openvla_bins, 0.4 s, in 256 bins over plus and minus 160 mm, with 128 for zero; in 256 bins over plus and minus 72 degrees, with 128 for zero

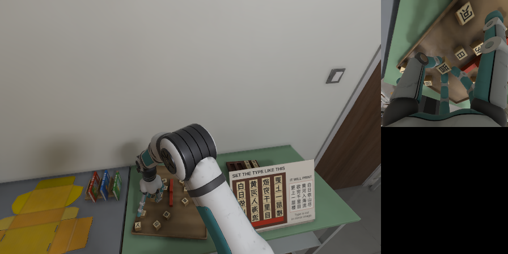R -184 345 888, -1 81 59, 99 10 -13, 28, tips 0 -21 146, 102 -33 138, 13 18 146, -13 18 146, -102 -33 138. Base. Camera 876, 0 -81 -58

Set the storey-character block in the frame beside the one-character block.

173 103 128 128 100 108 22 128 128 128 128 128 128 128 128 128 128 128 128 128 128 128 128 128 128
